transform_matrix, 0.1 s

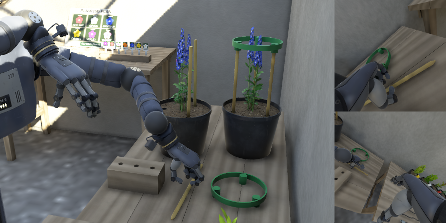R 434 -83 355, 0 0 -100, 100 0 0, 96, tips 15 -12 123, 21 106 124, 4 106 125, -13 107 122, -28 104 102. L 641 165 33, 0 0 -100, -100 -8 0, 13, tips 18 -27 106, 18 -67 107, 7 -43 74, -10 -40 66, -21 -39 59. Base. Camera 981 -790 686, -36 86 -37, 92 39 0
right matrix: 0.000 1.000 -0.001 0.434 1.000 0.000 0.000 -0.083 0.000 -0.001 -1.000 0.355; gripper: 0.096; thumb: 0.015 -0.012 0.123; index: 0.021 0.106 0.124; middle: 0.004 0.106 0.125; ring: -0.013 0.107 0.122; little: -0.028 0.104 0.102
left matrix: 0.082 -0.997 0.004 0.641 -0.997 -0.082 0.000 0.165 0.000 -0.004 -1.000 0.033; gripper: 0.013; thumb: 0.018 -0.027 0.106; index: 0.018 -0.067 0.107; middle: 0.007 -0.043 0.074; ring: -0.010 -0.040 0.066; little: -0.021 -0.039 0.059
base: 0.000 0.000 0.000

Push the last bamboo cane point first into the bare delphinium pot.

right matrix: 0.001 1.000 -0.001 0.433 1.000 -0.001 0.000 -0.083 0.000 -0.001 -1.000 0.355
left matrix: 0.082 -0.997 0.002 0.639 -0.997 -0.082 0.000 0.188 0.000 -0.002 -1.000 0.033; gripper: 0.012; thumb: 0.017 -0.028 0.106; index: 0.018 -0.066 0.107
